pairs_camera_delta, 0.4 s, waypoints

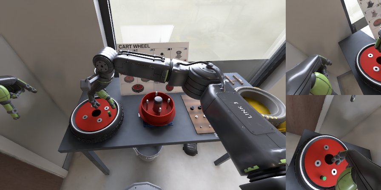R -170 47 514, 24 77 59, -92 -3 40, 75, tips 15 2 124, 24 92 125, 7 92 125, -10 40 66, -21 39 60. L -410 24 406, 11 68 73, 16 71 -69, 71, tips 15 12 123, 16 -105 124, 6 -44 74, -10 -40 66, -21 -39 60. Base. Head -4 45. Camera 523, 0 -71 -71

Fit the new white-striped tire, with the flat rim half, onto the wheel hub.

R: position x=+25 y=-18 z=+16 rotation rx=-3.6 ry=+5.1 rz=+19.9 grip=+7 thumb thumb_x=+0 thumb_y=-4 thumb_z=+0 index index_x=+0 index_y=+4 index_z=+0 middle middle_x=+0 middle_y=+4 middle_z=+0 ring ring_x=+0 ring_y=+0 ring_z=+0 little little_x=-1 little_y=+0 little_z=+0 | L: position x=+25 y=+27 z=+31 rotation rx=+2.1 ry=+1.0 rz=-10.8 grip=+1 thumb thumb_x=+0 thumb_y=+0 thumb_z=+0 index index_x=+0 index_y=+1 index_z=+1 middle middle_x=+0 middle_y=+0 middle_z=+0 ring ring_x=+0 ring_y=+0 ring_z=+0 little little_x=+0 little_y=+0 little_z=+0 | base forward=+0 left=+0 turn_left=+0.0
